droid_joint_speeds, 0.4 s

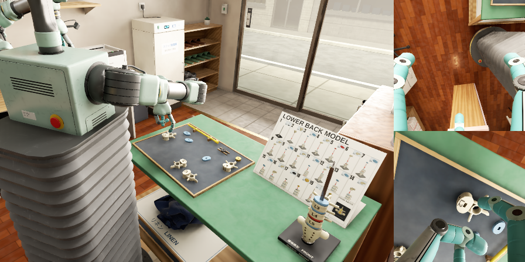R joints 71 20 -90 80 102 -97 124, 535 -90 79, 0 -1 -100, 83 -55 1, 57, tips 0 28 102, 35 20 146, -36 21 147. L joints 113 61 -75 123 -119 146 -79, 344 296 453, 0 0 -100, 0 -100 0, 142, tips 0 82 147, 71 -41 147, -71 -41 147. Torso joints 444. Base. Camera -592 -663 778, 82 28 -49, 34 -94 3

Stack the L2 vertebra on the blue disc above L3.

[-0.01, -0.01, 0.00, -0.02, -0.01, 0.01, -0.01, 0.60, 0.000, 0.000, 0.000, 0.000, 0.000, 0.000, 0.000, 0.000, 0.000, 0.00, 0.00, 0.00, 0.00, 0.00, 0.00, 0.00, 0.00, 0.000, 0.000, 0.000, 0.000, 0.000, 0.000, 0.000, 0.000, 0.000, 0.000, 0.000, 0.000, 0.000]
